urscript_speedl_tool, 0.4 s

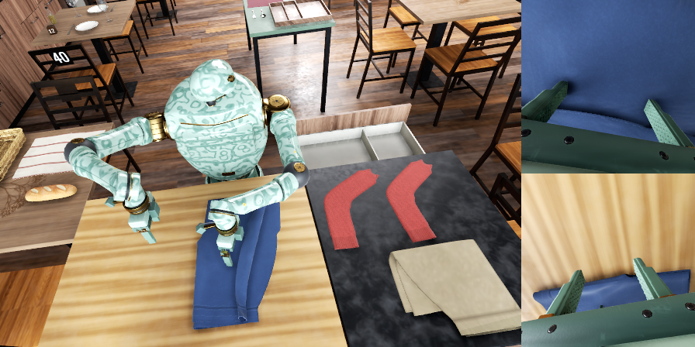R -408 817 537, 0 100 0, -9 0 100, 70. L -177 961 543, 1 100 -1, 18 0 98, 110. Base. Camera 1780, -6 74 67, 100 9 0

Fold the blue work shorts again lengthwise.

speedl(in_tool([0.000, 0.000, 0.000, 0.00, 0.00, 0.00]), a=5) # right
rq_move(93) # right
speedl(in_tool([-0.053, 0.000, -0.004, -0.02, 0.01, 0.00]), a=5) # left
rq_move(0) # left
set_base([0.000, 0.000, 0.000])
